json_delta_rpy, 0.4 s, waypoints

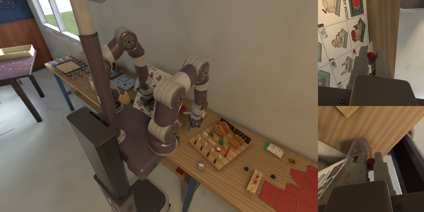R 349 -179 210, -6 9 -99, -70 -71 -2, 13. L 286 105 260, 13 -1 -99, -96 25 -13, 13. Base. Camera -293 -465 993, 57 49 -65, 65 -76 0

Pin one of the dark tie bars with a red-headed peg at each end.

{"right": {"position": {"x": 0.1, "y": 0.5, "z": 0.1}, "grip": 0.00}, "left": {"position": {"x": 0.1, "y": 0.6, "z": 0.0}, "grip": 0.00}, "base": {"forward": 0.1, "left": 130.1, "turn_left": -0.1}}
